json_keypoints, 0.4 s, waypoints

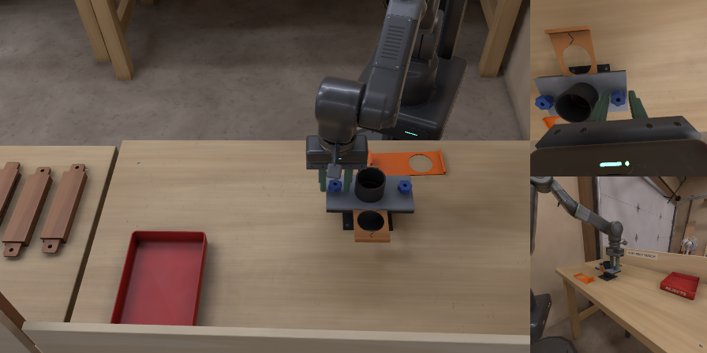R 555 -10 87, 0 1 -100, 39 -92 -1, 35. Base. Camera 1215 213 972, -55 -31 -78, -43 90 -6
{"arm": {"points": [555.6, -11.0, 206.9, 544.7, 15.2, 87.1, 566.2, -35.5, 86.7]}, "base": [0.0, 0.0, 0.000]}

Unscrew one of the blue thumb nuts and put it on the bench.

{"arm": {"points": [554.9, -10.5, 207.0, 550.9, -0.5, 87.1, 558.7, -18.9, 86.9]}, "base": [0.2, -0.4, 0.000]}
